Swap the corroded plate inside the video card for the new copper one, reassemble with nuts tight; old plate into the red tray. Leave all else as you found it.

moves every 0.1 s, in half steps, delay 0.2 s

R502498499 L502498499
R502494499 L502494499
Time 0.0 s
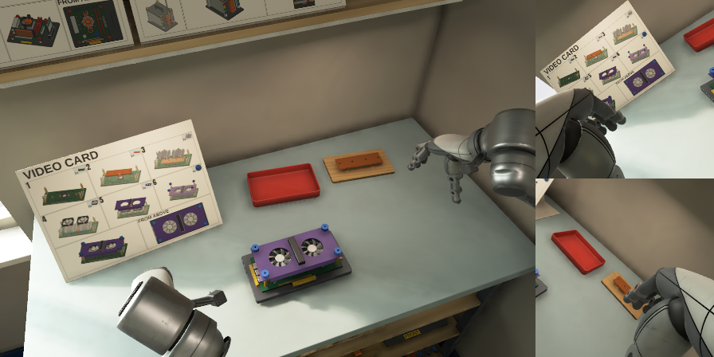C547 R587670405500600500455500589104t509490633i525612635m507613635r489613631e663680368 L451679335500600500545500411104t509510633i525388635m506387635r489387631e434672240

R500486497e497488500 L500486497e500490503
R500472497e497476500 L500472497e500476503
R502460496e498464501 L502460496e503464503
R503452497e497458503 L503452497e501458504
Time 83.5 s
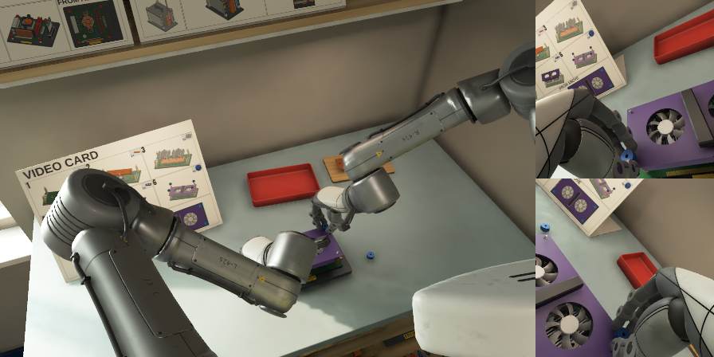C547 R531710406501600500428501570009t517538634i526562635m506565635r489546560e607595387 L493710374501600500572499430011t516463635i526437635m507435635r489454561e438612338

R500496497498506501500t500498500i500503500m500503500 L499498496500506503500t499503500i500496500m500498500e504494502
R500498497500544500500t499496500i499504500m500504500 L500498497498544501500t499506500i500493500m500495500r500501503e475486482
R500500497500588500500m500503500r500500501 L502498499500586500500i500493500r500501506e445486457
R496498498500610500500t499497500i500503500r500498504 L497498497502608499500i500497501r500501506e423482436
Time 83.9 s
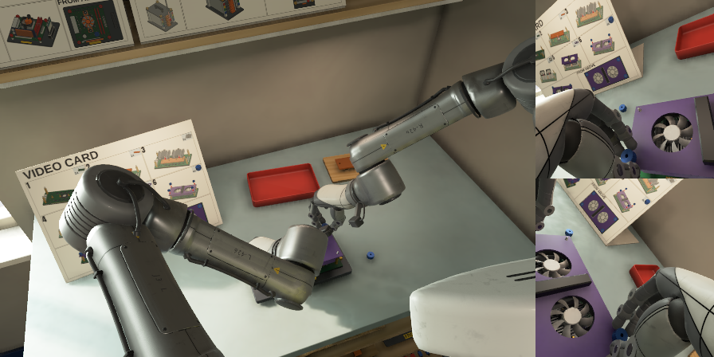C547 R531710407500600500422500562013t516536634i526565635m506566635r489546560e607594386 L493710374500600500578500437015t516465635i526434635m507433635r489454561e441613340

R492498496502616499500 L493498495500618497500t500501500i500500501m500500501r500501506
R495498497502618499500t500498500m501501500r500499506 L495498494500620497500e426482421
R497500497502620499500i500501500r500499506 L496500495500620497500r500501503e447478435
R502500499500620497500r500499506 L497498497500620497500
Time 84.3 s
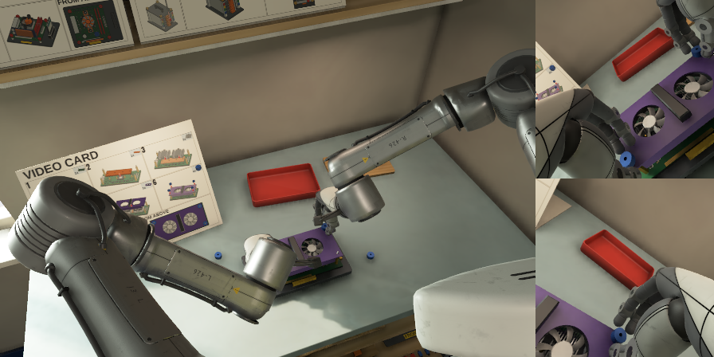C547 R531710407499600499486501599020t516533634i526569635m506569635r489545563e600602389 L494710374499600499514499401025t515470634i526428636m507429635r489456568e427609328

R502500499500618497500 L497496500500618497500
R500500500500618497500r500500502 L500498500500618497500
R500500500500618497500t500499501 L500496500499618498500
R503500500499618498500 L500496500499618498500e548502553
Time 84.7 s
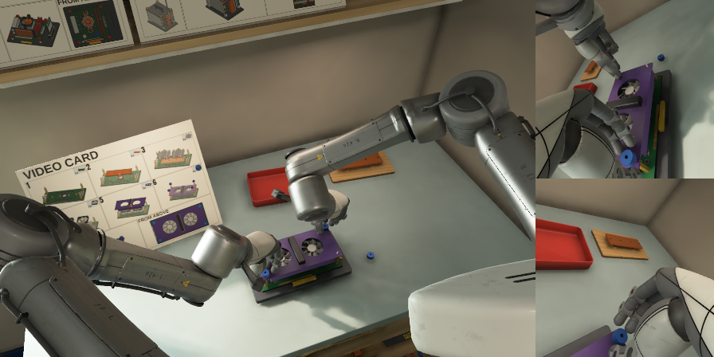C547 R530710407499600500569501572023t515531634i526570635m507570635r489543570e584612389 L493710374499600500431499427024t515470634i526429636m507430636r489457571e421603319

R504500499500618500500 L501496502499618498500t500498500i500502500m500502500e544536557
R504500499500618500500t501504500i500497501m500496501 L501500502497618500500t501495500i500506500m500505500e546554560
R503502500500614500500t501506500 L500502500497614503500t501495500m500506500e557554564
R504502499500578500500t501506500i500496500m500495500 L502500499497578503500t501495500i500505500
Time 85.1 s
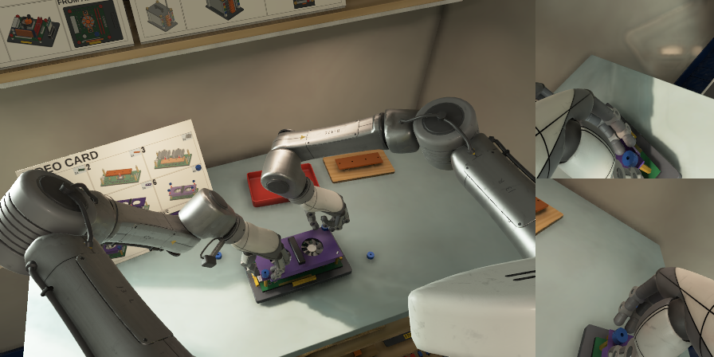C547 R530710407500600500600500491024t515530635i526570635m507570635r489544571e578625388 L493710374500600502400500509024t515470634i526429636m507430636r489457571e429603327

R505500496500530500500t500503499m500498499 L502498499497530503500t501494499i499504499m500503499
R502496496500506500500t501509497i499495498m500495497r500500499 Lt501486495i498508497m500507496r500499497
Rt501517494i498491497m499491496r500500497 Lt500499500i500501500m500501500r500499500
R500498497500496500500t501518493m499491496 L500498497498498501500r500500501
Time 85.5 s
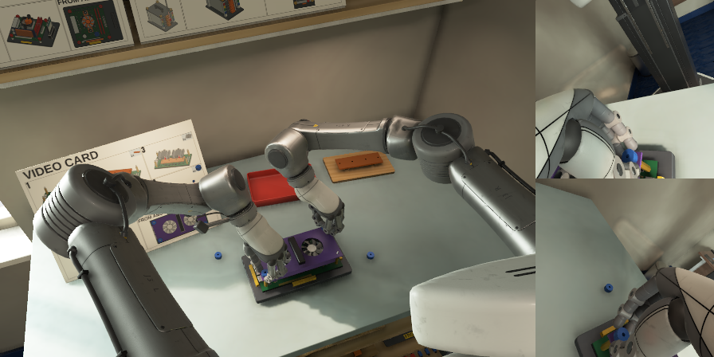C547 R530710408500600500579500439014t516536635i526566636m507567636r489544571e579632388 L493710375501600501421500561013t516464634i526435636m507435636r489457571e436609336

R502498496500460500500t501513495i499494498m500493497r500500497 L500498497500460500500t500497499i500502499m500501499
R502498496498414501500t501514495i499494498r500500497 L502500496500412500500t501489497i499506498m500505498r500500498
R499496496500388500500t501516494i499493497m500493497r500500497 L499498493500388500500t501488496m500506497r500500497
R501498494500382500500t501518493i499492497m500492496r500500497e496442498 L501496494502382499500t501488496r500500497
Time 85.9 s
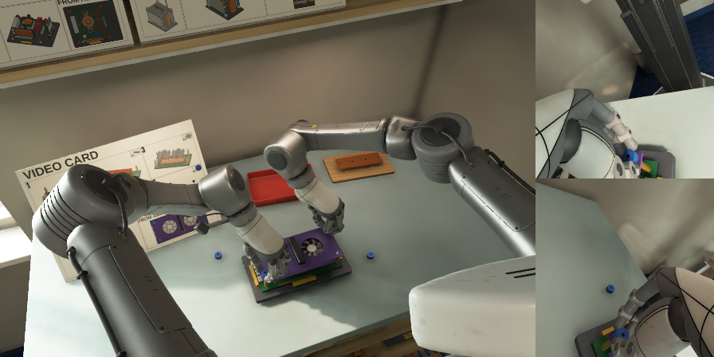C547 R530710407500600500586500449008t517539633i525563634m506564634r489544568e578631388 L493710375500600500414500551012t516464634i526436636m507436636r489456571e434609334

R502498496500384500500t501521492i499491497m499490496r500501497 L502496496502382499500t501491497m499505498r500500497
R503498497501384502500t501522491i498490496r500501497 L505496496502382499500t501492497m499504498r500500497
R506498498501382502500t501523490i498489496m499489495r500501497 L506496498502380499500t501493498i499503499r500500497
R506498498500384500500t501523491i498488496r500501498 L506496498503380500500t501492498r500500497e511492507
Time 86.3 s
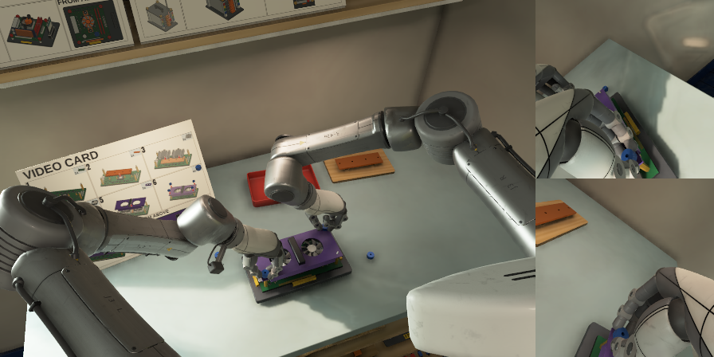C547 R530710407500600499594500533007t517540633i525563634m507564634r489544564e579618388 L492710374500600499405499468009t517462634i526437635m507437635r489456568e423604322

R504498499500386500500t501523490 L507496499503382500500t501489497i499504499r500499497e504530515
R504496499498384501500t501523491i498489496r500502499 L505498496501382502500t501488497r500499497
R504498499498384501500t501521491i498490496m501490496e582466500 L505498496500382503500t501488497m500503499
R504498499500384503500t500517493i498492497m500492497 L506498498500382503500t501492498i499503499r500499498
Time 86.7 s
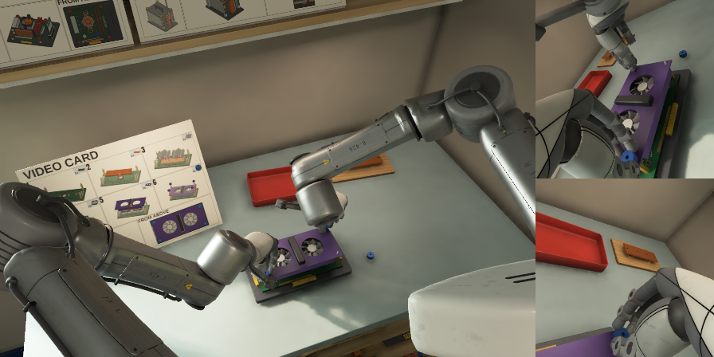C547 R530710406501600500533500595006t517540633i525562634m506563634r489545561e590607389 L493710374501600499467500406009t516463634i525438635m506438634r489456564e423603321

R504498499500386503500t500507498i499497499m500497499r500499500e575472494 L506498498501384504500t500497499i500501500m500502500r500499500e582522575
R504500499498390501500t500501500i501500500m499500500 L504498499499388506500t500501500i500500499m500500499r500500501
R503498500500424503500t500499500i501500500 L504498499499422506500i500499500e562512548
R500496500498470504500i500500499m500500499 L503498497500468503500t500501500m500499500r500501501
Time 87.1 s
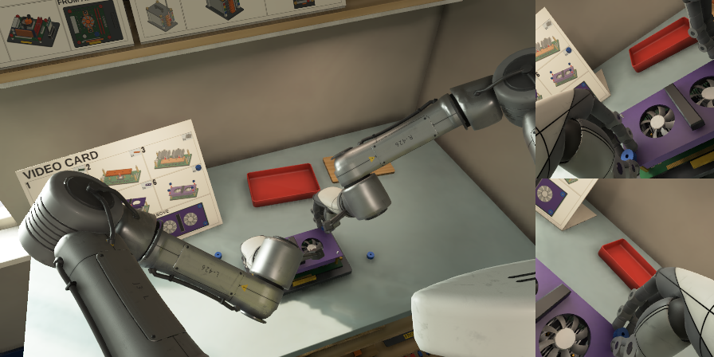C547 R530710406501600500447501585007t517540633i525563634m506563634r489547560e607599388 L493710374502600500553499415009t516462634i526437635m506437635r489455561e435609335

Rt500499500i499501500m500501500 Li500498500
Rt500498500i499502500m500502500 L499498496500502503500t500503500i500498500m500498500
R500498497500534500500t499497499i500504500m500505499e503526507 L500498497501534502500t499505500i500493500m500495500r500500502
R500498497500580500500m500505499e493544513 L502498499500580500500i500493500m500494500r500501505e449486462
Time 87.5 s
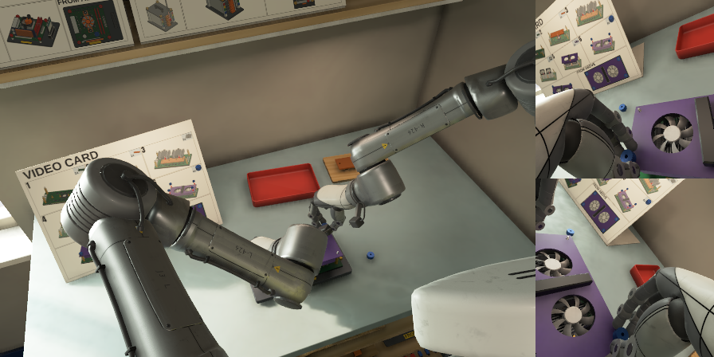C547 R531710406501600500421501561011t516538633i526565634m505565634r489546560e609595387 L493710374501600500579499439012t516464634i526436635m506435635r489455563e442611340

R499498498500608500500t499497500i500502500m500502500r500499503 L499496496500608500500i500496500r500501506
R496496498502618499500e425538509 L495496494500616497500m500499500r500501505e417484426
R493498498502618499500t500498501i500501501m501500501r500499505 L493500495500618497500t500501500r500500503e425482424
R496500498503618497500t500498501m501501501r500499506 L495498497500618497500r500500502e431498425
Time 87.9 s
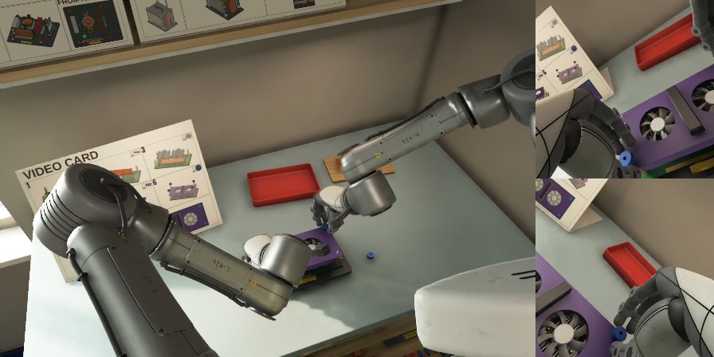C547 R531710407500600499460501592018t516534633i526568634m505570634r489545561e607601389 L494710374499600499539500408023t515469634i526429635m506429635r489457567e434608333

R499500498502620496500t500498501i500501501r500499506 L497498497500618497500
R499500498500620497500i500501500r500499505 L499498498500618497500r500500501
R502500499502620499500 L500496500500620497500
R503500500500618500500 L500496500499618496500e530488530
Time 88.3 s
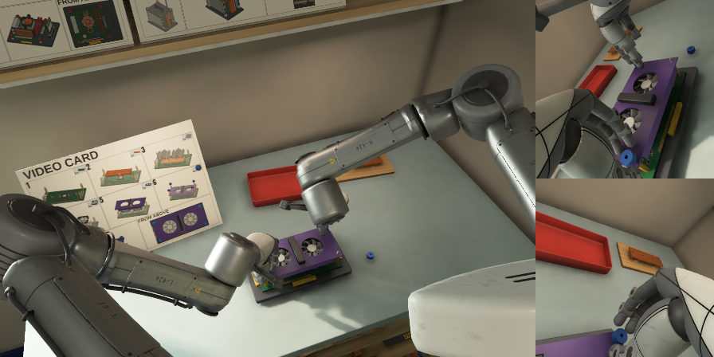C547 R530710407500600500547501588022t515532634i526570635m506570635r489544568e589609389 L493710374499600500453499411024t515469634i526429635m506429635r489457571e421605319

R503500500499618498500m500501500 L500496500497618497500
R502500499499618498500 L500498500497618500500t500499500e551520559
R502500499500618500500t501504500i500497500m500497500e481550495 L501498502497618500500t501496500i500504500m500503500e549546561
R504500499500618500500t501505500i500496500m500496500e493542498 L500500500498618501500t501495500i500505500m500504500e553558562
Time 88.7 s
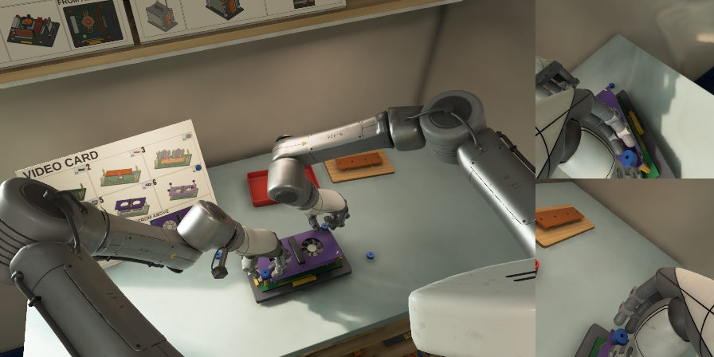C547 R530710407500600500598500518023t515531634i526570635m506570635r489543571e579622388 L493710374500600501402500482024t515469634i526429635m506429635r489457571e426601324

R504500499500588500500i500496500m500496500 L500500500497586503500t501495500i500505500m500504500
R504500499500538500500t501503500i500496500m500496500 L502498499497538503500i500504500m500504500
Rt500506498i499497499m500497499 Lt500496499m500501500
Rt501515495i499493498m500493497r500501497 Lt501488496i499506498m500504498r500500497
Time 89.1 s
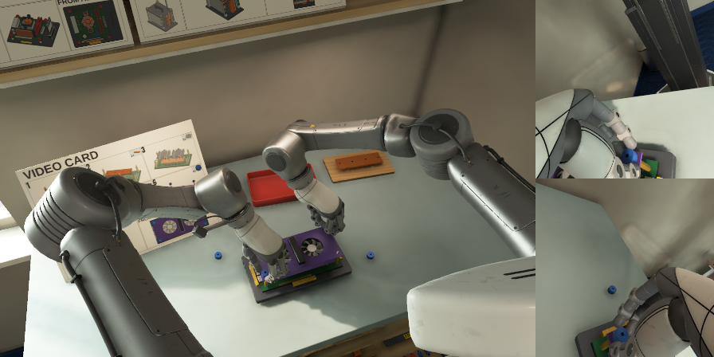C547 R530710408500600500581500442016t516535634i526567635m506567635r489543571e578630388 L492710375501600501419500558015t516465634i526434635m506433635r489457571e435609335

Rt502522491i498491496m500490495r500500497 Lt502482493i498508496m500507496
Rt501516495i499493498m500493497r500500497 Lt501488496i499505498m500504498r500500497
R503496497498490501500t501515495i499492498m500492497r500500497 L503498497500488500500t501485495i498507498m500506498r500500497
R502496496500446500500t501515495r500500497 L502498496500446500500t501485495i498508498r500500497
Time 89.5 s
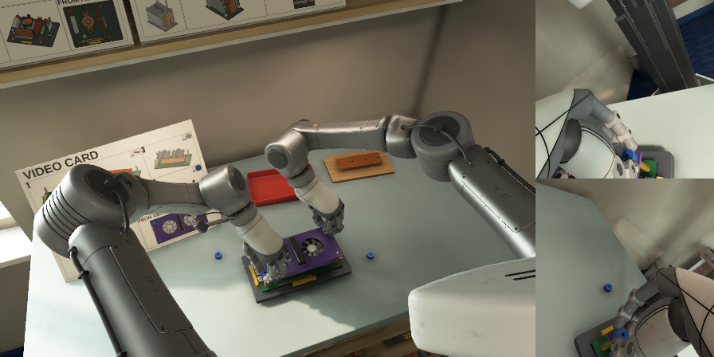C547 R530710407500600500579500439008t517540633i525564635m507565634r489544568e579631388 L492710375500600500421500562008t517461633i526436635m506436634r489457569e437609336

R501498494500404500500t501517494i498491497m500491496r500500497 L502498496500404500500t501483494i498510497m500507498r500500497
R499496496500386500500t501518494r500501497 L501498494500386500500t501482493m500507497r500499497
R502498496500384500500t501519493m499491496r500501497 L502498496502382499500t501480493i499510496r500499497
R502498496500384500500t501519493i499490496m499490496r500501497 L505498496503382500500t501480492i498511496m499508496r500499497
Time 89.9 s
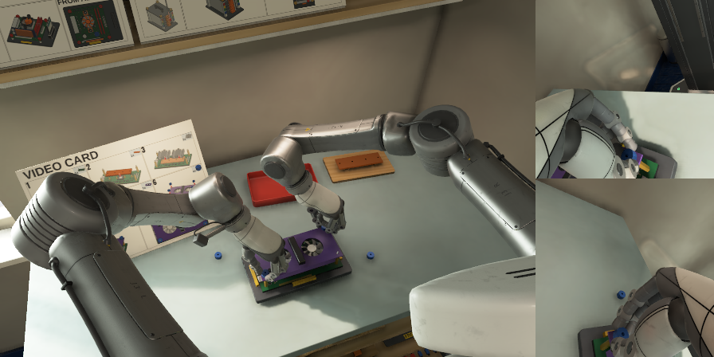C547 R530710407500600500596500474008t517540633i526563635m507564634r489544565e577626388 L492710374500600499404500527008t517461633i525437635m507437634r489457565e429608329

R503498497500382500500t501517494i499491497m499491497r500501498e523440500 L505498496503382500500t501481493i498510497
R505498496501382502500t501515494i499492497m500492497 L506498498502382499500t501482493i498509497m500507497r500499498
R506498498501384502500t500514495i498494498m500493497r500502499 L507498499502384499500t501483494i499508497m500505498e509504511
R504498499500384500500t500512496m500494498 L507498499501384502500t500484494i499507497r500498499e508538522
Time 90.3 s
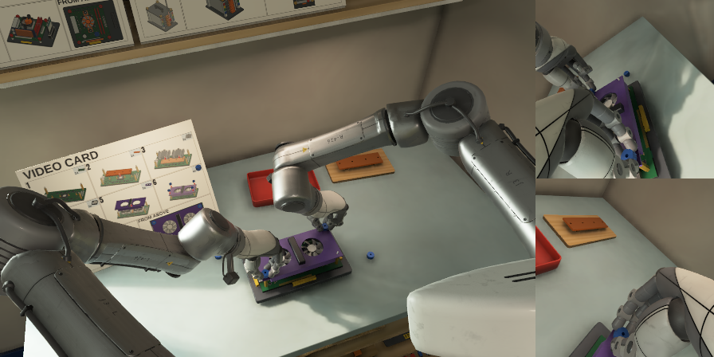C547 R530710407500600500581500559007t517540633i526563635m506564635r489545561e580613388 L492710374500600499419499441007t517461633i525437635m506437634r489455562e422602320

R503498497500384500500t500511496i499495498m500495498 L506498498500382503500t500485495i499505498m500504499
R504498499498384501500t500511496 L506500498500384503500t500487496m500503499e554532567
R504498499498384501500t500507498i499497499m500497499 L507500499500384503500t500491497i499504499m500503499e579522578
R504498499500388503500t500502500i499499500m500499500e566472493 L506500501501386504500t500497499i500501499m500501499
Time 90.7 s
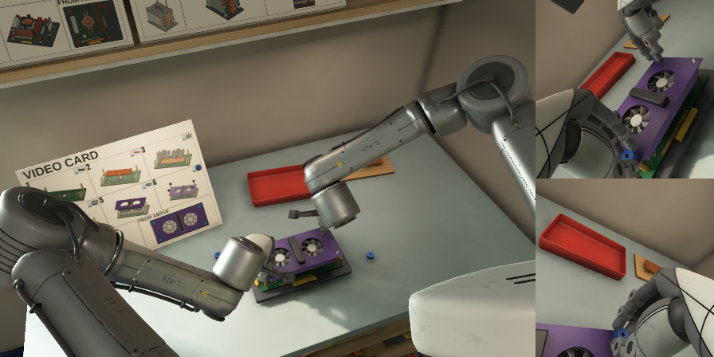C547 R530710406501600500504500600008t517539634i525563635m506564635r489547560e594602388 L493710374501600499496499400008t517461633i526437635m506437634r489453560e425606324

R504498499497396503500t500500501i500501500m500501500 L504498499501394504500t500500499i500499500m500500499
R502498499497436503500t500499500 L506498498500434503500t500501500m500499500r500501500
R500498500500480503500i500500499 Li500499500
Rt500499499i500501500m500501500 L500498497500498503500t500501500i500499500m500499500
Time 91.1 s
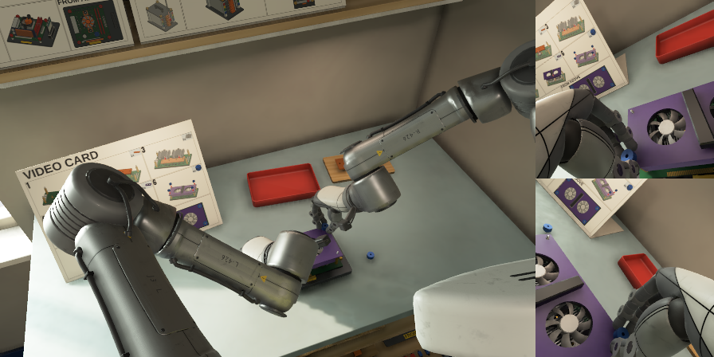C547 R531710406502600500427501568010t517539634i525564635m506565635r489547560e606594387 L493710374501600500573499431010t516462634i526436635m506436634r489453560e439611338

R500496497498508501500t500497499i500504500m500504500 L500498497500508503500t500503500i500497500m500497500e504494502
R500498497498548501500t499494500i500506501m500506500r500498504e505530509 L502498499500548500500t499504500i500495500m500496500
R499498496500590500500r500499505 L502498499500590500500e441486455
R495498497502610499500i500502500m500502500r500499506 L496498495500610500500t500501500i500498500e423484436
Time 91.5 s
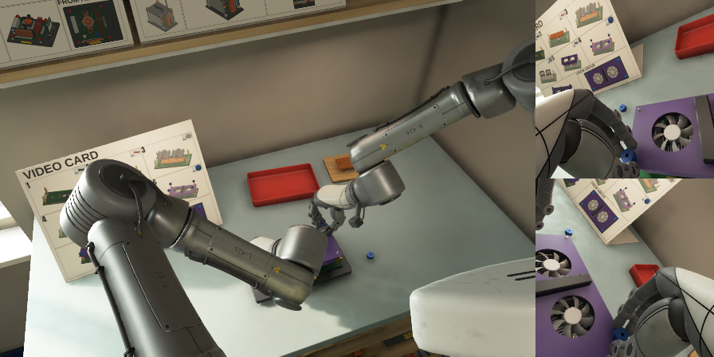C547 R531710407501600500422501563014t516536634i525566635m506567635r489547560e607594386 L493710374500600500577500437014t516464633i526434635m506434634r489454560e442611340

R493498498502618499500r500499506 L495498494500616497500t500501500r500501503e418484425
R496500498502620499500 L496498495500618497500t500502500r500501506e424486422
R497498500503618497500r500498504 L496498498500620497500i500499501m500499501r500501507e432496426
R499500498500618497500 L497498497500620497500t500502501r500501506
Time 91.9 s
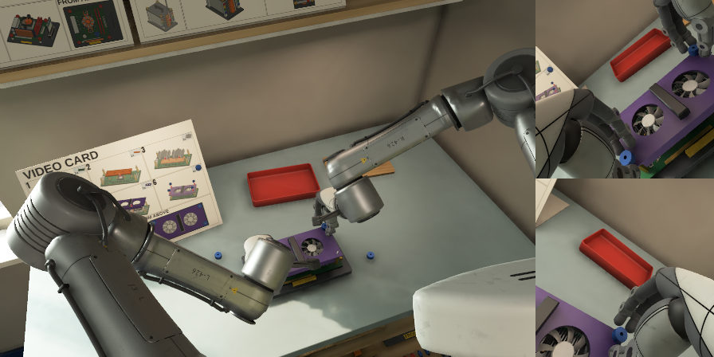C547 R530710407499600499488501599023t515531634i525570635m506571635r489545567e599602389 L494710374499600499512499401020t516467634i526430635m506431634r489454561e428607328

R500500497500618497500 L499496498502618496500r500501505
R502500499500618497500 L501496502500618497500
R503500500499618498500 L500496503499618498500e541486541
R503500500500618500500 L500496503497618497500r500500501
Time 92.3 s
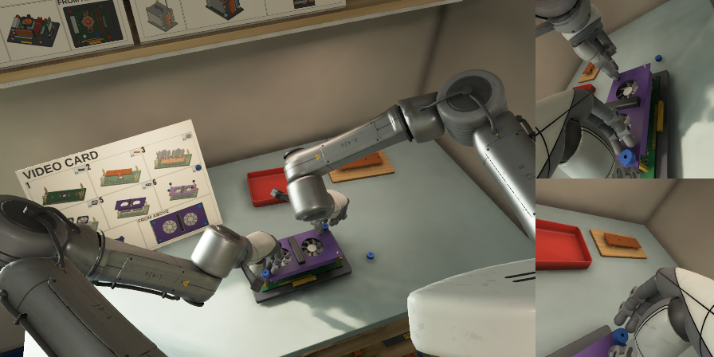C547 R530710407499600500570500571024t515531634i525570635m506571635r489543571e583611388 L493710374499600500430499429024t515469634i526429636m506430635r489456569e420603318

R503500500500620500500 L500498500497618500500t500498500i500503500m501502500e547532557
R502500499500618500500t501504500i500497500m501496500 L503498500497618500500t501494500i500507500m501505500e546556560
R504502499500612500500 L500500500497614503500m500505500
R504502499499572498500i500497500m500496500 L500500500497572503500t500498499i499503499m500501499
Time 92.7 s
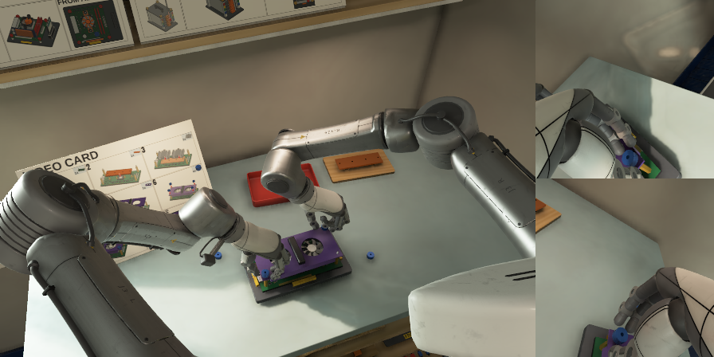C547 R530710407500600500599500489024t515531634i525570635m506571635r489543571e577624388 L493710374500600501401500511023t515469635i526430636m507430635r489456571e429603328

R504500499498528501500t500503500i500497500m500496500 L504498499497526503500t501490497i499506498m499505498r500500499
R501496494t500503500i500497500 Lt502482494i498510497m499509497r500500497
R499496496500500500500t500501500i500501500m500499500 L500498497500500500500t502477492i498512496m499511496
Rt500508497i499498499m499496498r500501498 Lt501482494i498509497m500506497r500500497
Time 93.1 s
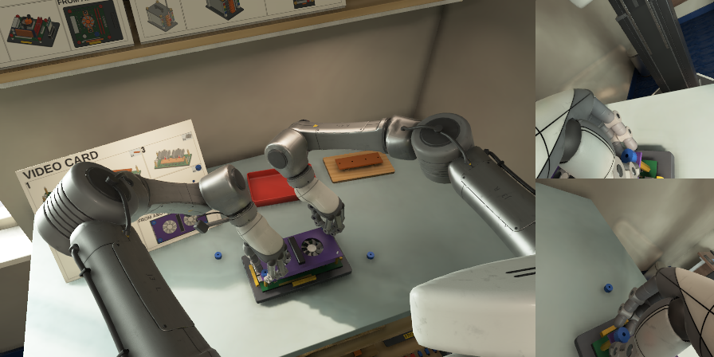C547 R530710408500600500579500439015t516535634i525567635m507567635r489543571e579632388 L493710375500600500421500561012t516463634i526436635m507435635r489456571e437608336

Rt501513495i499495498m499494497r500500497 Lt501485495m500505498r500500497
R503498497500494500500t500509497i499496499m500496498r500500497 L503498497500494500500t500490497i499506498m500503499r500500497
R502498496501456502500t500510497i499496499m500495498r500500497 L503498497500456500500t500491497i499505498r500500497
R502498496501410502500t500512496i499495498m500494497r500500497 L502498496500410500500t500493498i499504499m501502499r500499497
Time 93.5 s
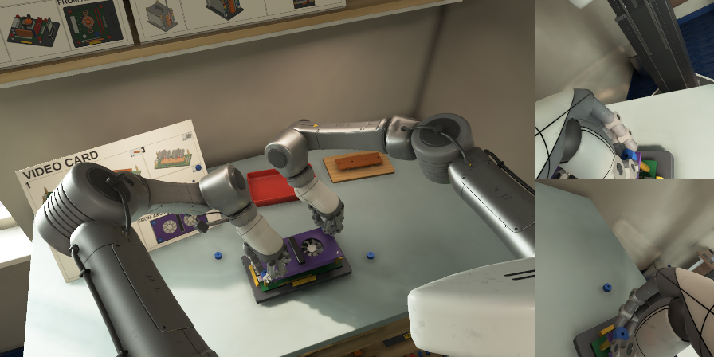C547 R530710407500600500579499439010t517539633i525565634m506565635r489544569e579632388 L492710375500600500421500561007t517461634i525437635m506437634r489456567e437609336

R501496494502388499500t501515495i499493498m500493497r500500497 L501498494500388500500t500493498r500499497
R502496496502382499500t501517493i499492497m500492496r500501497 L502498496502382499500t500493498m500501500r500499497
R503498497500384500500t501520492i499490497m500491496r500501497 L502498496502382499500t500493498
R503496497500384500500t501520491i499489496m499490495r500501497e521442501 L505498496502382499500t500495499i499503499r500499499
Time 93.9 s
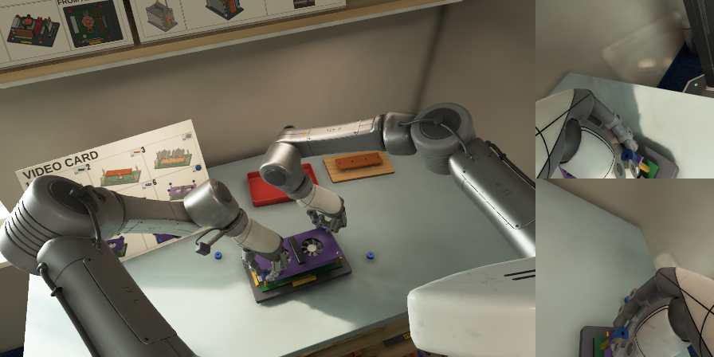C547 R530710407500600500600500491009t517539633i525565634m506564634r489543566e577625388 L492710374500600499400500509009t517462634i526437636m507437634r489455563e427606327

R504496499500382500500t501522491i498489496m499489495r500501497 L506498498503382500500t499496499
R504498499500384500500t501522491i498488496 L507498499503384500500t499496499i500502499m501500500r500500501
R504496499500384500500t501522491m500489496r500501499 L507498499501382502500t499497499i500501499r500500502e509534521
R504496499498386501500t501522491m500490496r500501499 L504500499500384503500t499497499m500499500r500501503
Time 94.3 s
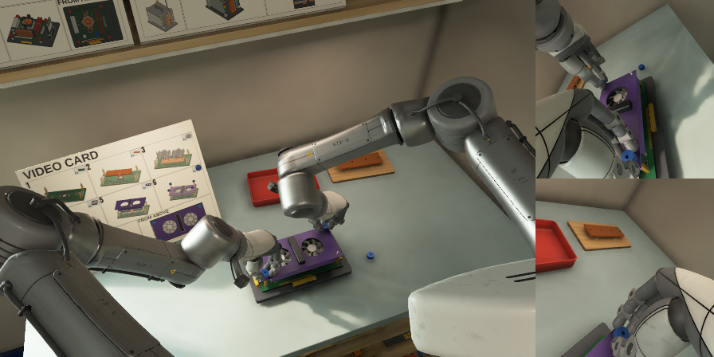C547 R530710406500600500569500573007t517540632i525564634m506563634r489545562e583612388 L493710374501600499431500428010t516463634i525437636m506437635r489454561e422601320

R504498499498384501500t501522491i498489496e582466500 L502502496500384503500t500496499r500501503e549536561
R504498499500384503500t500518493i498491497m500492496 L506500498501382504500t500496499i500501500e573526577
R504498499500386503500t500507498i499497499m500497499 L504500499501386504500t500499500i500501500r500500499e586520577
R504498499498392501500t500499500i500501500m500501500r500500501 L504500499501392504500t500501500i500501500m501500500r500499498
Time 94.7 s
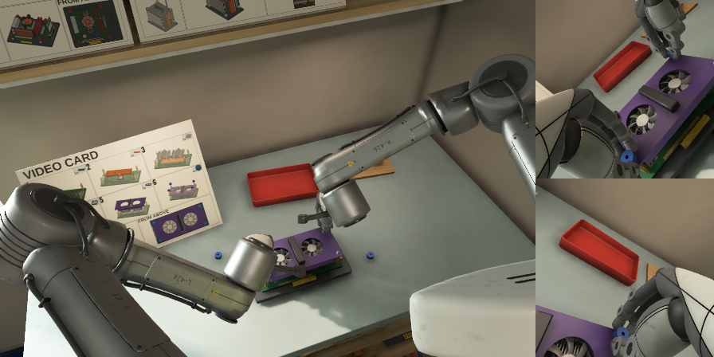C547 R530710406501600500486500599007t517540633i526563634m506562634r489546560e599602389 L493710374502600499514499401011t516464634i526437635m507436635r489455564e427607327

R502498499498428501500 L503500497500426503500i500499500m501500500e558512543
Rt500499500 L502500496t500501500m500499500
R499496498t500499500i500500499m500501500 L502498496500496503500t500502500i500498500
R500496497498504501500t500498500i500502500m500503500 L502496496500502503500t499503500i500497500m500498500
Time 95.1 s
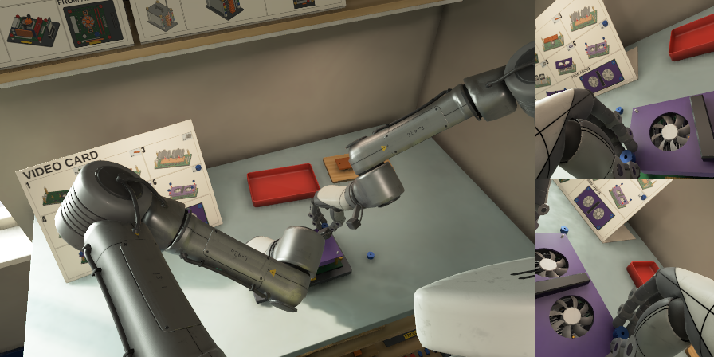C547 R531710406501600500422501562010t517538633i526565635m506564635r489546561e608595387 L493710374501600500578499437012t516464634i526437635m507434635r489455563e441611339

R500498497498538501500t499497500i500504500m500504500e503526507 L502496499498538501500t499505500i499494500m500495500r500501502
R497498497500584500500m500504499e489546514 L500498500500584500500i499494500r500501505
R496498498502610499500t500498500m500502500r500499502 L497498497502608499500t500502500i500496500r500501506
R495498497502618499500t500498500r500498504e422538509 L495500494500616497500r500501505e417486426
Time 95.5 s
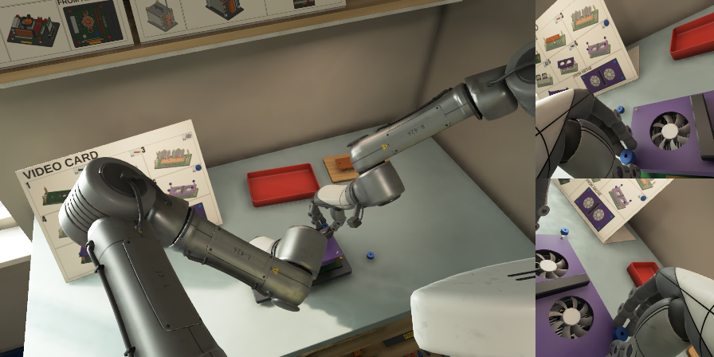C547 R531710406500600499428501570015t516536633i526567635m506567635r489546561e609597387 L494710374500600499571500430019t516468634i526433635m507431635r489455563e441610339

R495500497502620499500t500497501m501501501r500499505 L495500494500620497500r500501503e424482422
R496498498503620497500i500501501r500499506 L497498497500620497500m500501500e439482431
R500498500503618497500t500498501r500499506 L499498498500620497500r500500501
R502500499500618497500m500501500 L499496498500620497500
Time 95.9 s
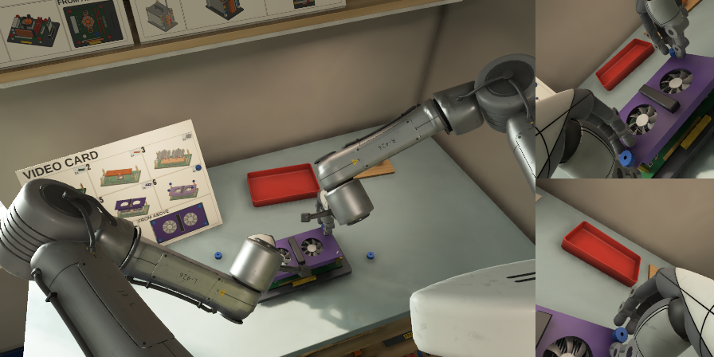C547 R530710406499600499507501600020t516533633i526569635m506569635r489545565e597605389 L493710374499600499494499400025t515470634i526429635m507429635r490457570e425606325

R502502499499618498500t500499500 L497496500500618497500
R500500500499618498500r500500501 L498498501499618498500e527496530
R501500502499618498500 L500498500499618498500
R503500500500618500500i500499500 L500498500497618500500t500499500m500501500e547526557
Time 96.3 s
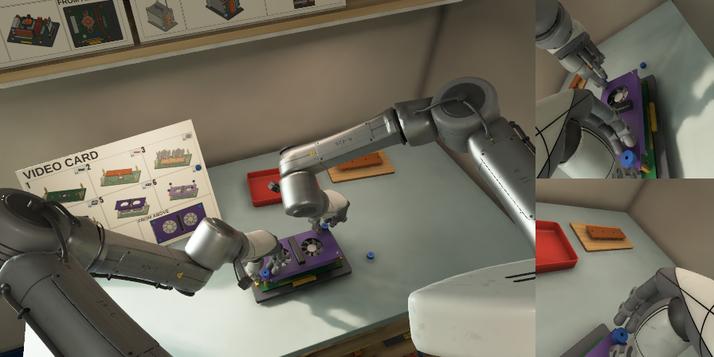C547 R530710407499600500582501557023t515531634i526570636m507570635r489544571e582615389 L493710374499600501418499443024t515470634i526429635m507430635r490457571e422601320

R503500497500618500500t501504500i500495500m500497500 L500498500497618500500t501495500i500503500m500504500e554540564
R504502499499618498500i500494500m500496500 L502500499497618500500i500504500m500505500e561548566
R504502499499584498500t501504500m500496500 L502500499496582501500t501495500i500504500m500505500
R503500497500534500500t501504500m500496500 L502498499497534503500t501497500i500504500
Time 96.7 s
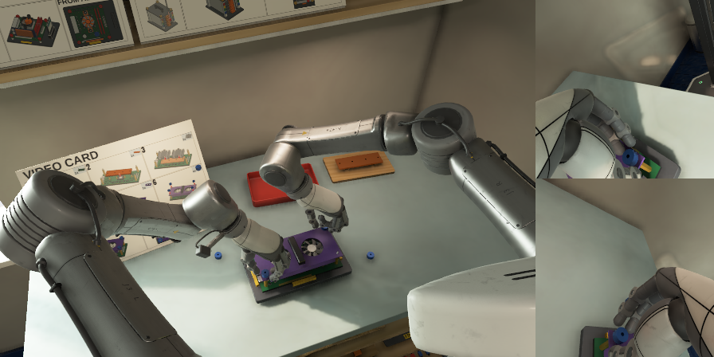C547 R530710407500600500596500472022t515531634i526569636m507570635r489544571e578628388 L492710374500600502404500528022t515468634i526430635m507431635r490457571e431605330

Rt500503499i499497499m500499499 L500498497t500496499i500501500m500502499
R501496494t501511497i499493498m500495498r500500498 Lt501487496i499505498m499506497r500500498
Rt502519493i498489496m500491496r500500497 Lt502482494i499507498m499509496r500500497
Rt502520492r500500497 Lt501490497i499504499m500506498r500500497
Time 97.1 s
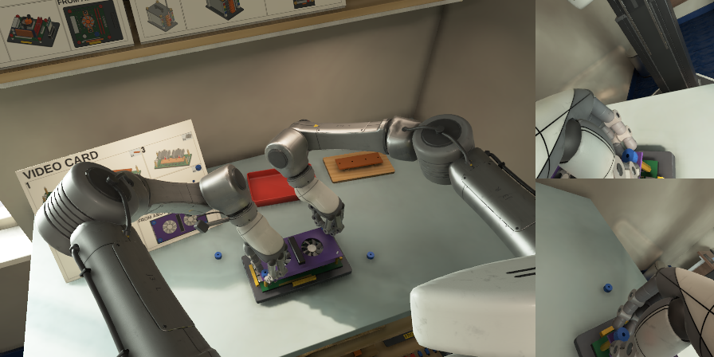C547 R530710407500600500579500439012t516537634i526564636m507566635r489544571e579633388 L493710375500600500421500561013t516464634i526435635m507435635r490457571e437609336

R502498499500486500500t501516494r500500497 L503498497500486500500t501486495i499507498m500507497r500500497
R502498496500442500500t501515495r500500497 L502498496500442500500t501486495m500507497r500500497
R501498494500400500500t501515495i498490497r500500497 L501498494500400500500t500487495m500506497r500500497
R501496494500384500500t501518494m499492497r500501497 L501498494500384500500t501485495i498507498m500506498r500500497
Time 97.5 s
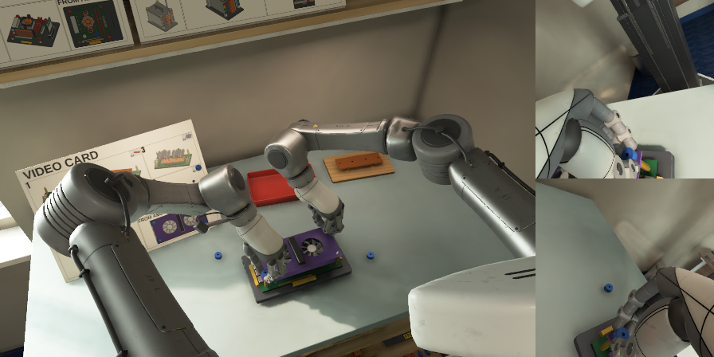C547 R530710407500600500582500442008t517539633i525563635m507564634r489544568e579632388 L493710375500600500418500558008t517461634i526435635m507437635r490456567e436609335

R501496494500382500500t501520493i498488496m499491497r500501497 L502496496500382500500t501484495r500499497
R502498496500384500500t501520492r500501497 L503496495502382499500t501483494i498508497m499507497r500499497
R505498496500384500500t501518494r500501497 L505498496503382500500t500485494i499507497
R505498496500382500500t500514495i498490496m500494497e541444503 L506498498503382500500t500488496i499505498m500504498r500499498
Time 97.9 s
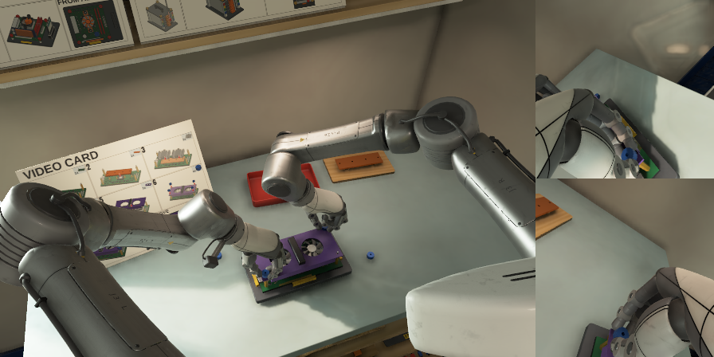C547 R530710407500600500598500520007t517540633i526563636m506563634r489544564e579621388 L492710374500600499402499480008t517461634i526436635m507438635r490456563e424605323

R506498498498382501500t500511496i498492497m501496498r500501499 L507496499503382500500t500490497i499504499m501503499e511504514
R506498498498384501500t500507498i498494498m501497499r500501499 L506496501501384502500t500487496i499504499r499498499e509536524
R503498497500384503500t499505499i499495499m500498500 L506498498500384503500t500486496m500503499
R503498497500382503500t499506498e586468498 L506498498500382503500t500488496i499503499m500503499e558530569
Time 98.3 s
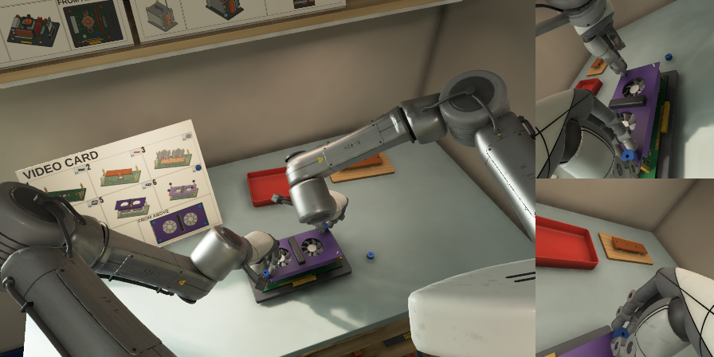C547 R530710406501600500545500589007t517539633i526562635m506563634r489546561e588609389 L493710374501600499455500411008t516462634i525437634m507439634r489455561e423601321

R506498498500384503500t500504499i499497499m500498499 L507498499501384504500t500493498i499502499m500502499e579520578
R506500498498382501500t500501500i499499500m501500500 L507498499501384504500t500499500i500501500m500501500e587518576
R505500496498398501500t500500499i500501500 L507498499501398504500t500501500i501500500m500500499r500501500
R503498497500442503500t500499500m500501500 L504498499501442504500i500499500m500499500e550508537
